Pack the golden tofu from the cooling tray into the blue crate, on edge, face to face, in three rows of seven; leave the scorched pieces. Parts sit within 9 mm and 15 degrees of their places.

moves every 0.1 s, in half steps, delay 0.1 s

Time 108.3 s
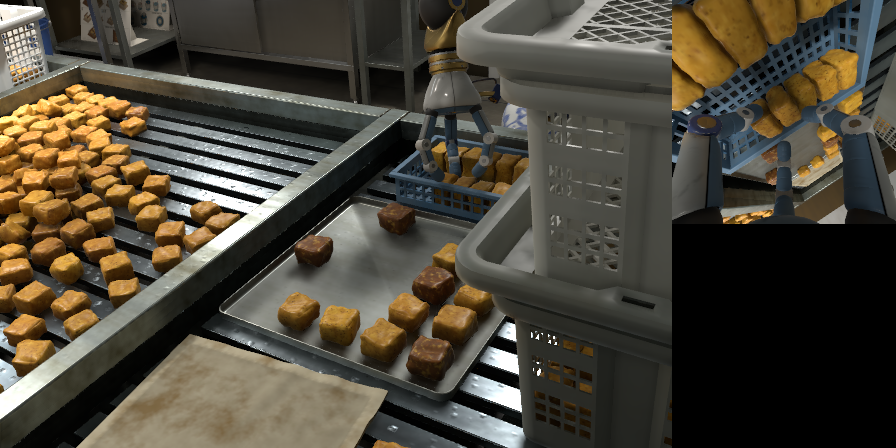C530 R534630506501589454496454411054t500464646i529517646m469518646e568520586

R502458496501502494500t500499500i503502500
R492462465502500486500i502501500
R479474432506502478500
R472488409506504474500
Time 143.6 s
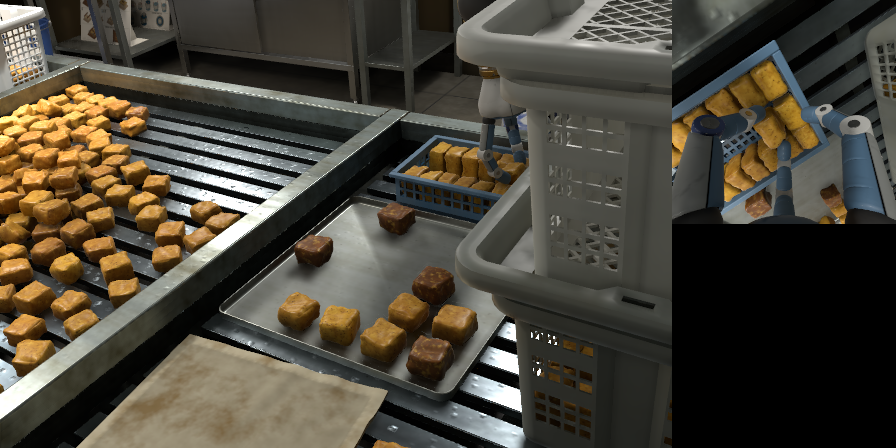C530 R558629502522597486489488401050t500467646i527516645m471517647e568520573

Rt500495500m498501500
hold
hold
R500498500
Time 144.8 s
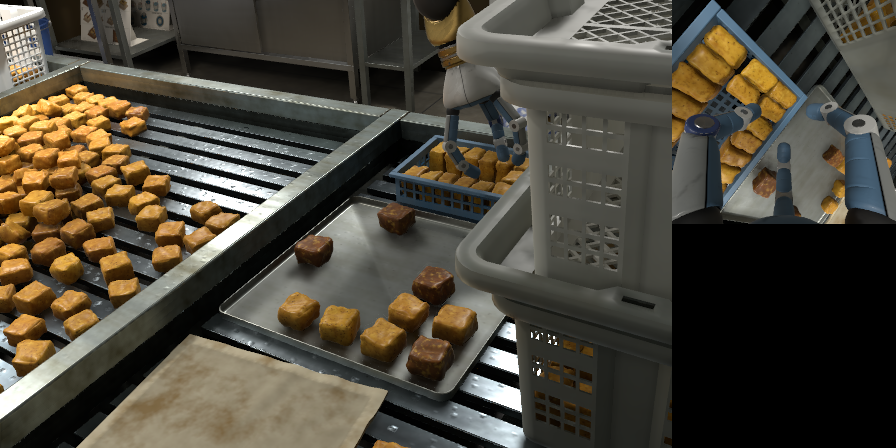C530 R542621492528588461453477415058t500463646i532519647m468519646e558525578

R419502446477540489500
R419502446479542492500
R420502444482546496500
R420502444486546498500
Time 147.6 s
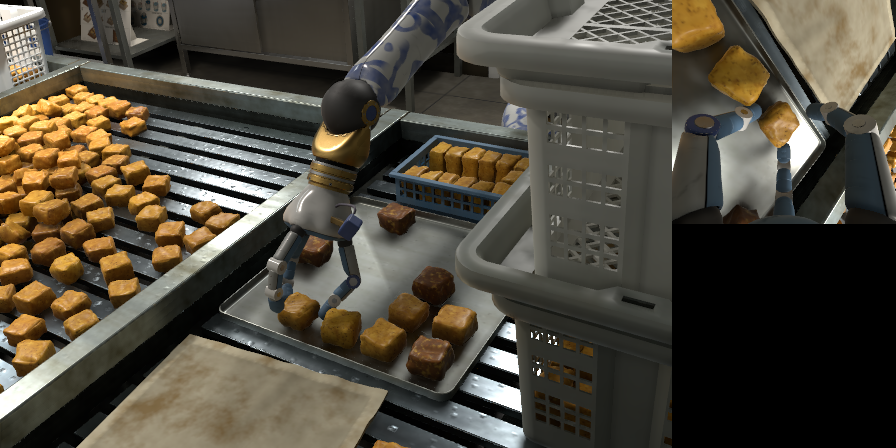C530 R473638441465583458407472523058t500463646i532519647m468519646e549562523

hold
Rt500504500i496498500m504498500
hold
Rt500504500i496497500m504498500
Rt500500501i499499500m501499500
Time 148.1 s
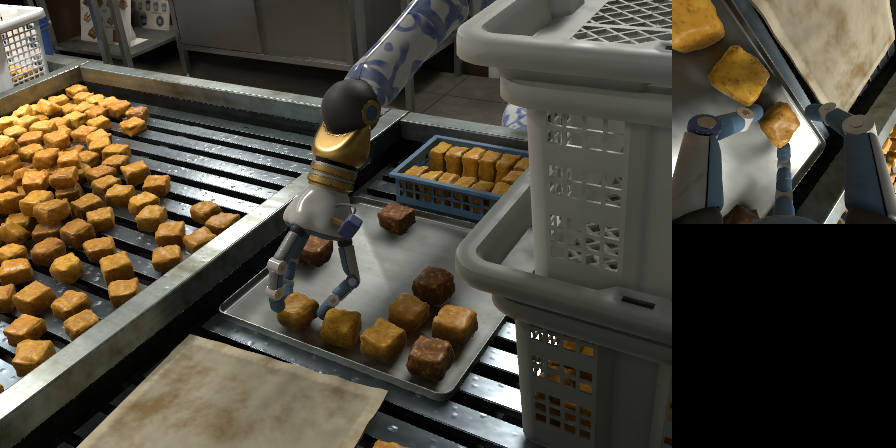C530 R473638441465583458407472523051t500466646i529517647m471517647e549562524

Ri499499500m501499500
Rt500501500m502499500
R502490501500496500500i499499500
R503472504497494501500i499499500
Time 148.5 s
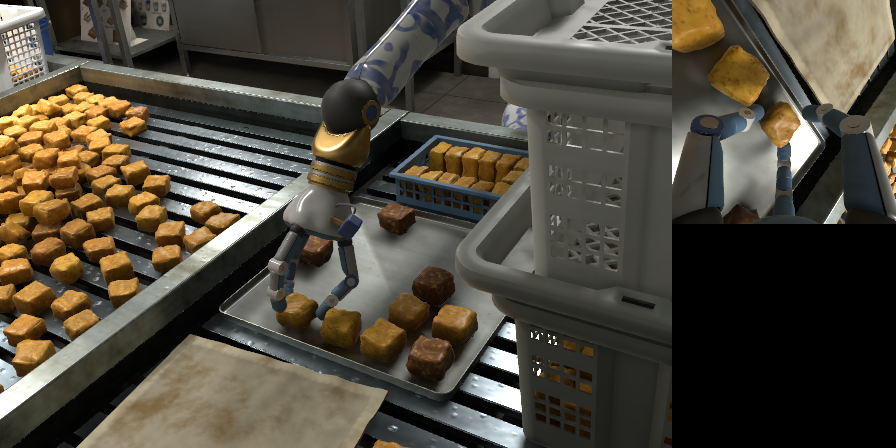C530 R473637441465583457406472521050t500466647i528516646m472517647e549561524

R504452506497490501500t500502500
R507434508497484501500i499500500m501498500
R519430520496478503500
R538440540494468504500m502498499
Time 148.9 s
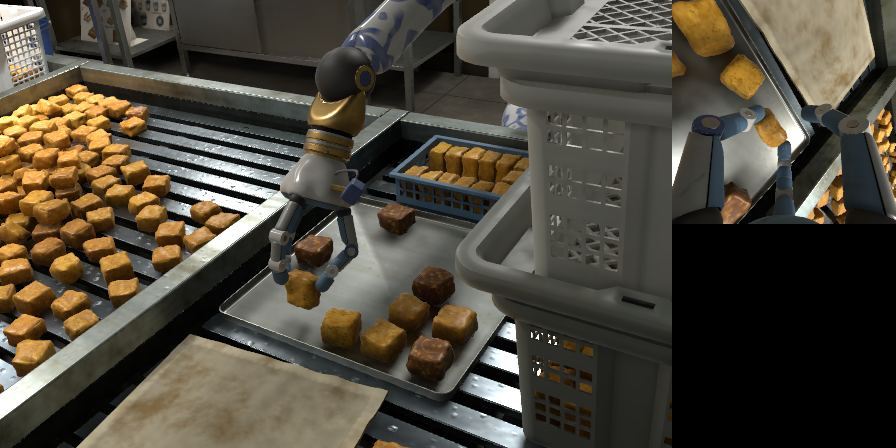C530 R476623444470581450405470508048t500467647i527515646m472516647e549552531

R556456558492460503500
R567468568490456502500
R571478569490454502500
R570486571491454500500m501499500
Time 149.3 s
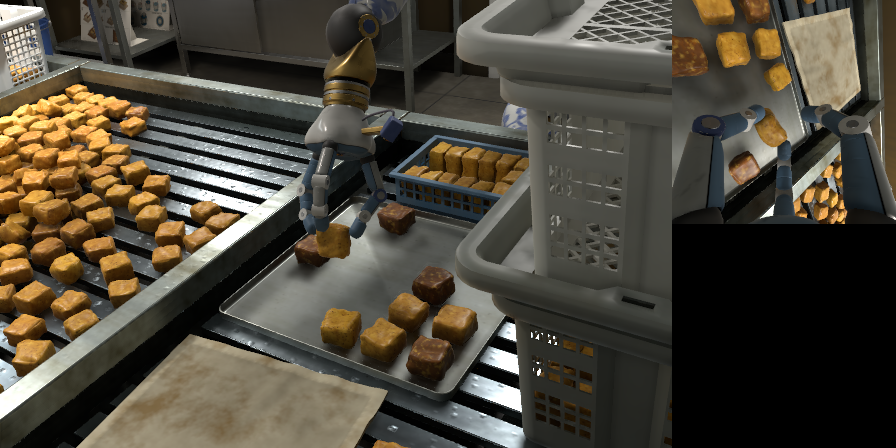C530 R489617457484577438407467483048t500467647i527515646m473516646e548537553

R570492571492454498500
R570496571490454497500e479490599
R569500573488454497500e478500596
R569502573488454497500e482506584
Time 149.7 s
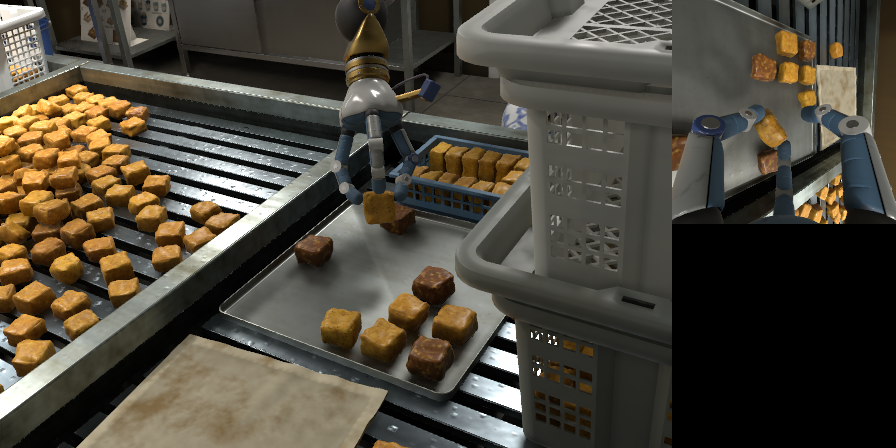C530 R506615472506571430417465456048t500467647i527515646m472516647e545533575

R570504571491454496500e485510573
R568506570492454494500e485514564
R567506572490454493500e487516556
R567506572491452491500
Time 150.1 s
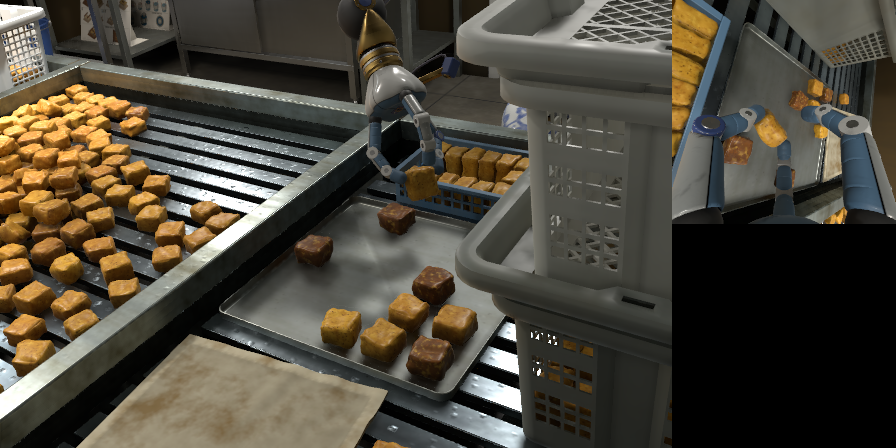C530 R524615490535565432438461432048t500467647i527515646m472516647e543535589

R567504570491454491500
R567506570491454491500
R562504565494456490500
R555504557495462491500
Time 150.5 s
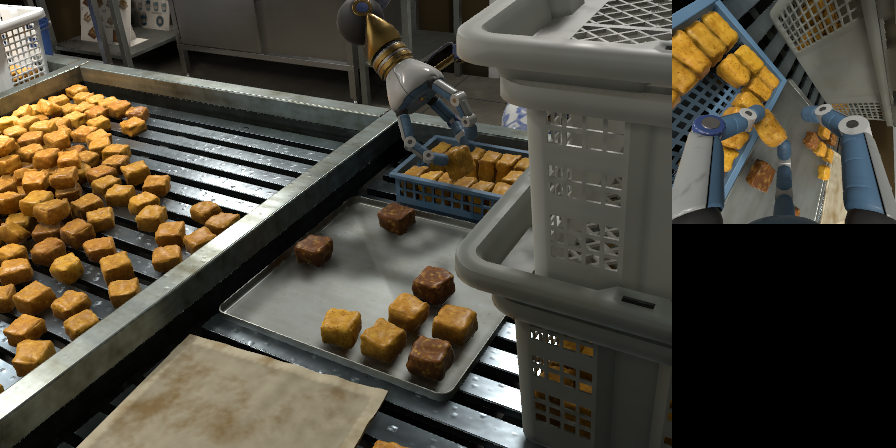C530 R537616503556559442458459419048t500467647i527515646m472516647e542538597

R544504548497468492500
R534502536498476495500
R521502521500484496500
hold
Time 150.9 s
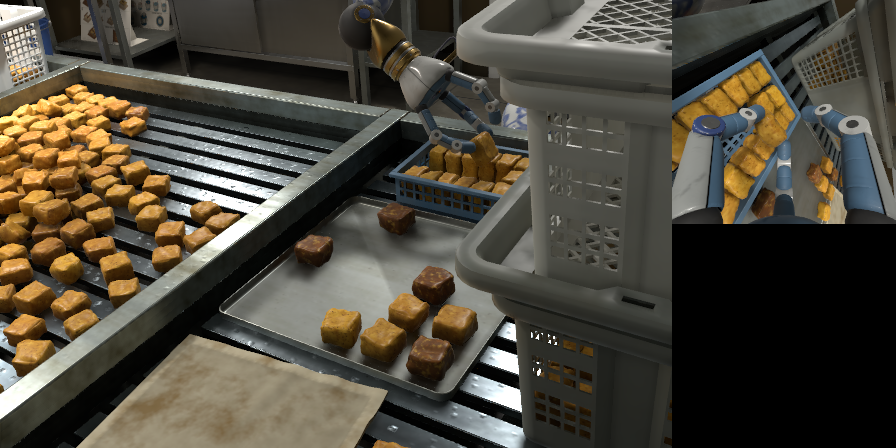C530 R545616511568555452472459413048t500467647i527515646m472516647e541539600

hold
hold
R506502496506500510500t500503499i498499499m503498499
R511508492514500522500t500504499i497498499m504497499
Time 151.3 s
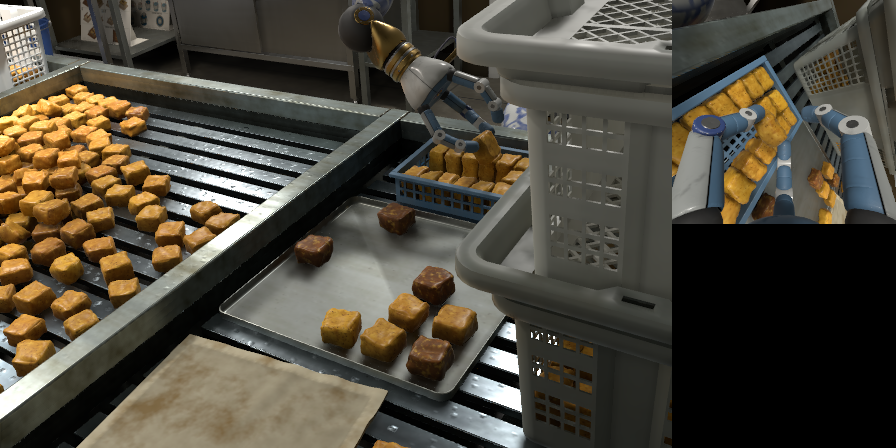C530 R545617511567558454474460412047t500467647i526515646m473516647e542538598

R516510490519500529500
R514512489522502533500
R517514488522502533500i499499500
R517518488523500531500
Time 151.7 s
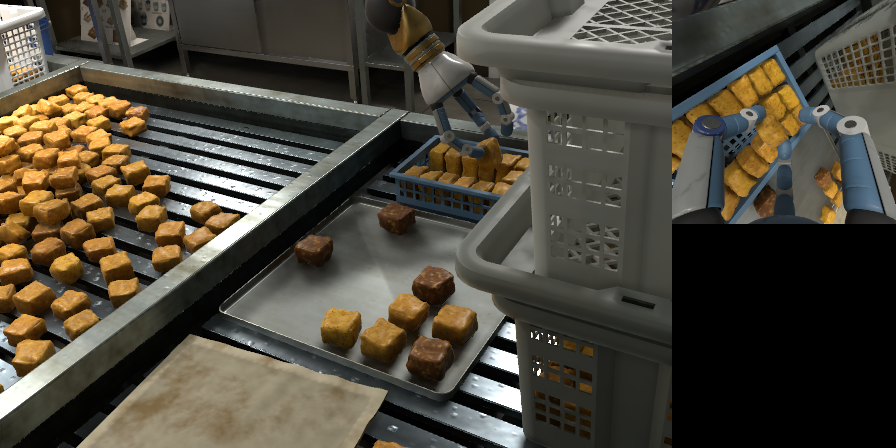C530 R548620509551578464482469407044t500468647i524514646m474516646e554527589

R517524488520500527500m502497499
R514528489517500524500
R511526492511500519500
R509522495505500509500
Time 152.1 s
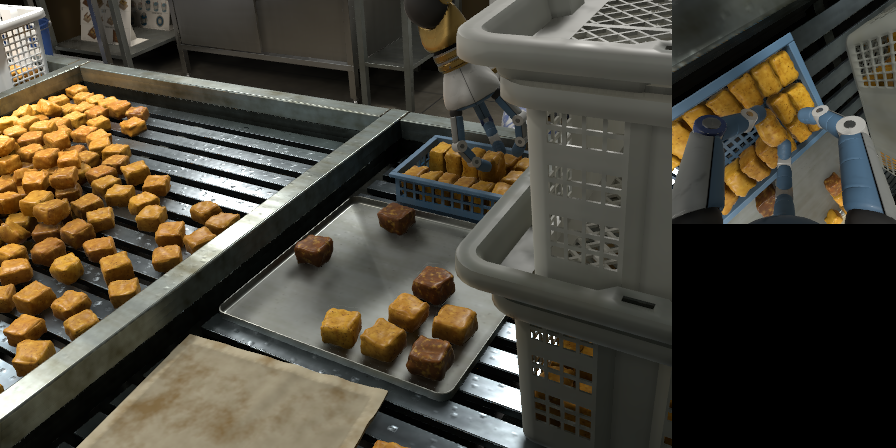C530 R551627507536590475486479403043t500468647i523513646m474516646e561523581

R505512498503500504500
hold
hold
hold
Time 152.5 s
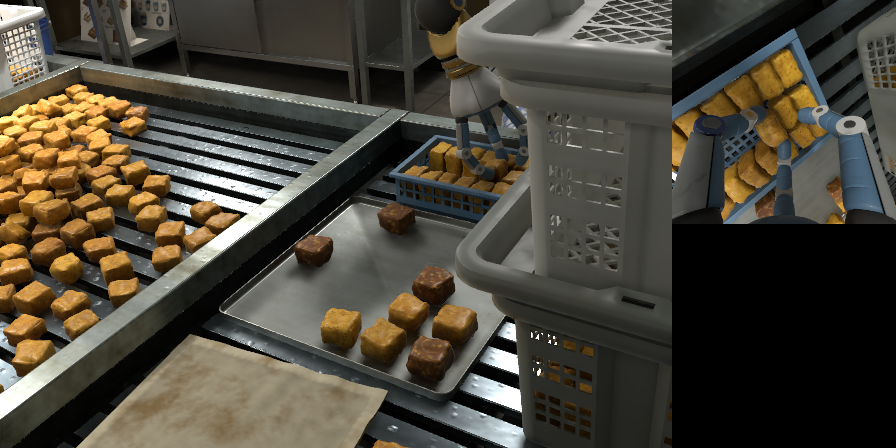C530 R552628507534591476487480403043t500468647i523513646m474516646e561523580

Rt500501500m501498500
Rt500499500m500501500
Ri501501500m499501500
Rt500498500i502501500m498501500
Rt500497500i503502500m498501500
Rt500496500i503502500m497501500
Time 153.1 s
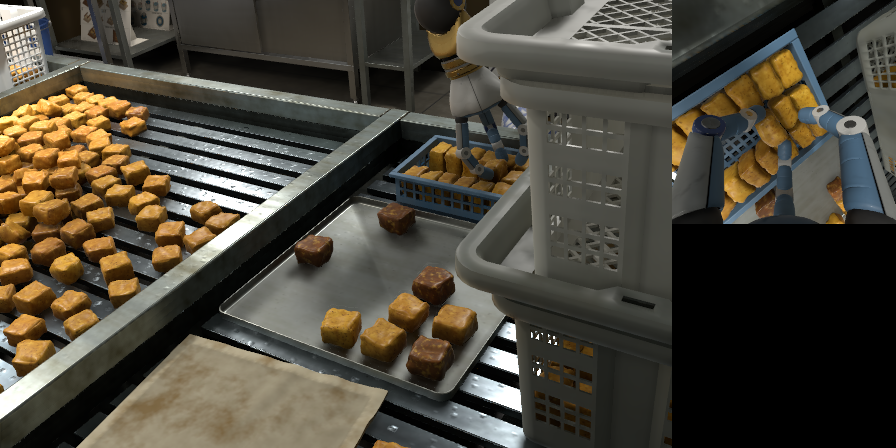C530 R552628507534591476487480403046t500467647i525514646m472517647e561523580

Rt500493500i506504501m496502500
Rt500493500i506504501
Rt500493501
Rt500493501m497501500
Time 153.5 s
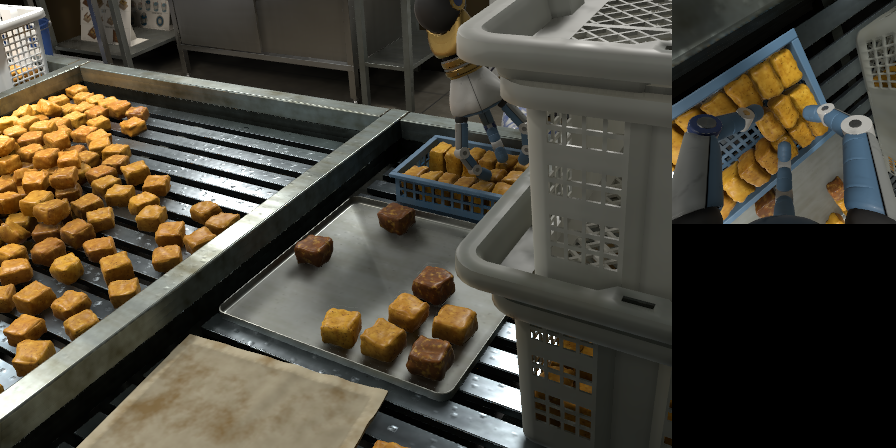C530 R552628507534591476487480403056t500463646i530518646m469518646e561523580

R500500500
R500498500i501500500
R498486499496504498500m498500500
R494466495494512495500t500501500
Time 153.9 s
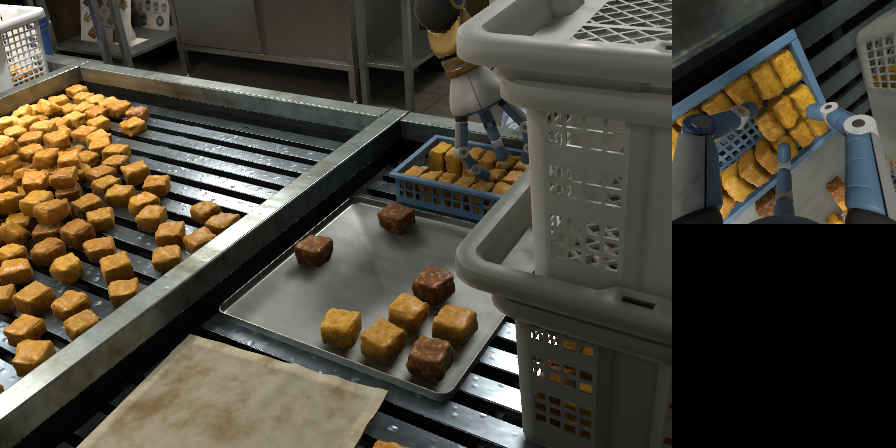C530 R551626507534590474484478404062t500458647i532518647m467519646e562522580

R480460482492520489500t500504500m500500501
R456474457487528485500m501500500
R439490438482534482500m501500500
R432498430480536482500e427544505
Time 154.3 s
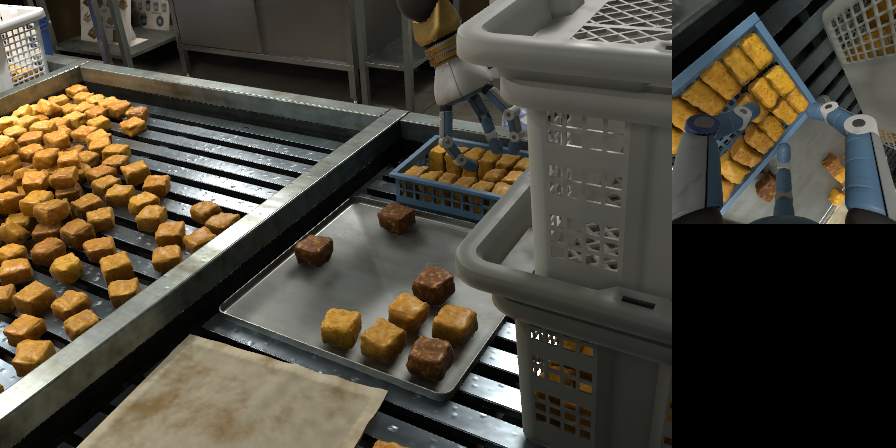C530 R543621498537584460464473411059t500462647i532518647m467519647e557525582

R428502423480538486500e432546499
R426502423483540490500e447540490
R431502422487540494500
R430502420490542497500
